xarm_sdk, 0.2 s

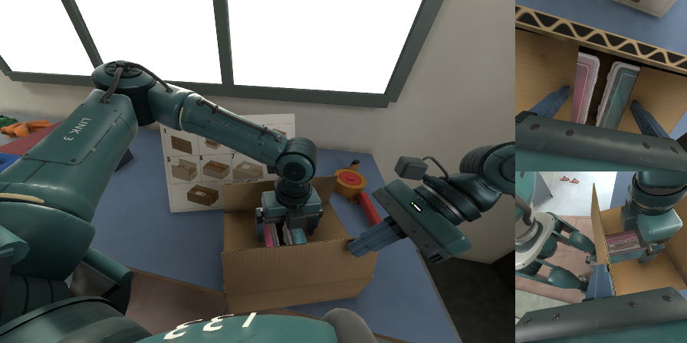R 322 -60 196, -35 57 -74, 86 51 -1, 0. L 364 70 105, 0 0 -100, 51 -86 0, 110. Base. Head 23 39. Camera 107 33 492, 72 30 -63, 39 -92 0
right.set_servo_cartesian([321.8, -60.0, 195.7, -179.0, -41.9, 119.9])
right.set_gripper_position(0)
left.set_servo_cartesian([364.2, 69.6, 105.0, -179.8, 0.2, 30.8])
left.set_gripper_position(849)
base.move(0.0, 0.0, 0.0)
head.move(22.8, 38.9)

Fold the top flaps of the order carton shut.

right.set_servo_cartesian([345.7, -46.7, 171.3, -179.2, -42.0, 119.8])
right.set_gripper_position(2)
left.set_servo_cartesian([364.2, 69.5, 99.3, -179.6, 0.5, 30.6])
left.set_gripper_position(850)
base.move(0.0, 0.1, 0.0)
head.move(22.6, 38.9)
